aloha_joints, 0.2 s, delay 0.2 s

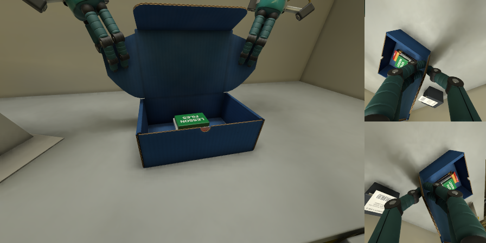R joints 116 64 -118 74 -41 68 48, 546 -260 995, -6 29 -96, -84 50 20, 0, tips 0 -10 145, 12 4 144, -12 10 146. L joints 120 43 -113 74 -40 61 68, 545 59 998, -5 -29 -96, 84 50 -20, 0, tips 0 7 145, 12 -6 145, -12 -12 146. Torso joints 473. Base. Head -11 31. Camera 196 -18 1047, 84 -17 -52, -20 -98 0
[2.095, 0.749, -1.981, 1.292, -0.701, 1.067, 1.195, 0.00, 0.000, 0.007, 0.145, 0.012, -0.006, 0.145, -0.012, -0.012, 0.146, 2.028, 1.113, -2.053, 1.297, -0.714, 1.193, 0.837, 0.00, 0.000, -0.010, 0.145, 0.012, 0.004, 0.144, -0.012, 0.010, 0.146, 0.473, 0.000, 0.000, 0.000, -0.200, 0.549]

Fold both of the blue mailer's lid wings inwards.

[2.092, 0.747, -1.994, 1.281, -0.589, 1.083, 1.436, 0.00, 0.000, -0.006, 0.139, 0.012, 0.001, 0.143, -0.012, -0.001, 0.142, 2.031, 1.102, -2.078, 1.282, -0.617, 1.236, 1.095, 0.00, 0.000, 0.002, 0.140, 0.012, -0.001, 0.142, -0.012, 0.000, 0.143, 0.473, 0.000, 0.000, 0.000, -0.197, 0.549]
